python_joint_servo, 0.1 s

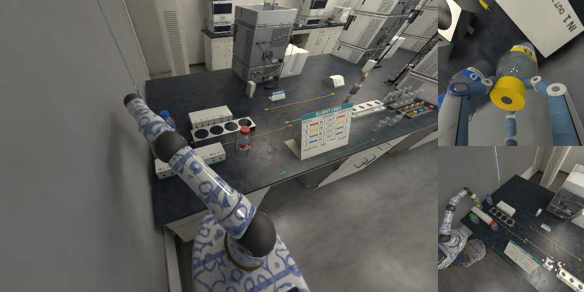R joints -33 62 -26 38 17 71 -85, 698 259 214, 23 -3 -97, -22 97 -8, 45, tips 0 -33 145, 24 15 145, -27 15 145. Torso joints 575. Base. Camera 15 124 797, 62 -23 -75, -35 -94 0
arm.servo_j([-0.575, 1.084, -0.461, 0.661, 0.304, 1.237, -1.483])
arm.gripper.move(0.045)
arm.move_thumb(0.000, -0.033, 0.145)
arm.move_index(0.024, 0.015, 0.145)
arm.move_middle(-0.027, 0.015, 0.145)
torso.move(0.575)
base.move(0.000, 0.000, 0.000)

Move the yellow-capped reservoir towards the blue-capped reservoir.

arm.servo_j([-0.578, 1.073, -0.462, 0.669, 0.303, 1.241, -1.484])
arm.gripper.move(0.030)
arm.move_thumb(-0.001, -0.002, 0.131)
arm.move_index(-0.005, -0.003, 0.126)
arm.move_middle(0.006, -0.010, 0.121)
